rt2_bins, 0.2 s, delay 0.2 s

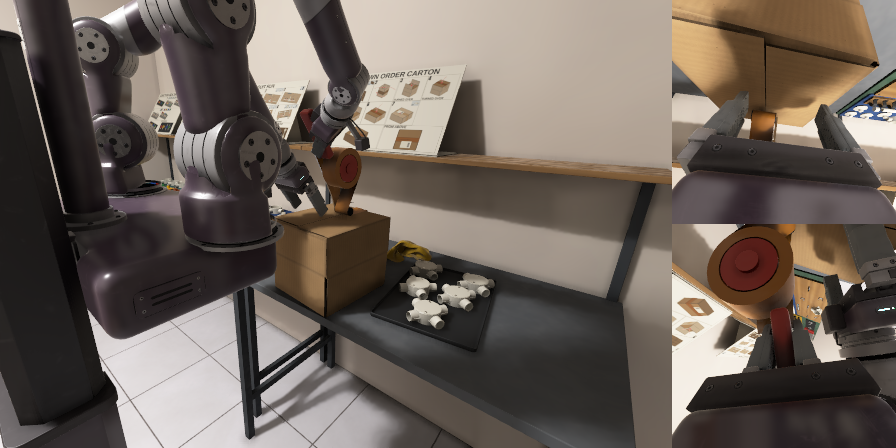R 432 -11 400, 43 69 -58, -83 4 -56, 26. L 410 15 247, 57 -4 -82, 7 100 0, 94. Base. Camera -171 -557 456, 74 60 -30, 64 -77 2

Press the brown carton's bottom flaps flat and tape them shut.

0 128 128 128 128 128 128 210 129 154 121 128 128 128 0 128 128 128
